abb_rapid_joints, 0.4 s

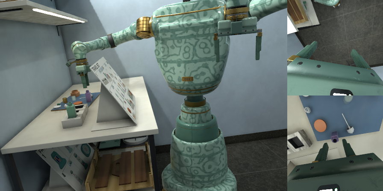R joints 120 115 -117 109 -134 106 29, 257 -579 112, -1 1 -100, -91 -40 1, 46. L joints 114 51 -97 107 138 -112 92, 467 245 256, 0 0 -100, 0 100 0, 110. Torso joints 315. Base. Camera 1255 268 369, -87 -42 -28, -40 91 -11
T_ROB_R: MoveAbsJ [120.3,115.2,-116.7,109.4,-134.3,106.3,29.0], vmax, fine, tool0;
T_ROB_R: g_MoveTo 46.3;
T_ROB_L: MoveAbsJ [113.6,51.1,-97.3,107.2,137.5,-112.2,92.3], vmax, fine, tool0;
T_ROB_L: g_MoveTo 110.0;
Set_torso [314.9];
Set_base [0.0,0.0,0.0];

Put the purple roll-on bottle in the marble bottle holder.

T_ROB_R: MoveAbsJ [123.7,115.1,-127.4,107.0,-133.3,96.2,34.6], vmax, fine, tool0;
T_ROB_R: g_MoveTo 34.3;
T_ROB_L: MoveAbsJ [113.7,51.2,-97.3,107.2,137.6,-112.2,92.3], vmax, fine, tool0;
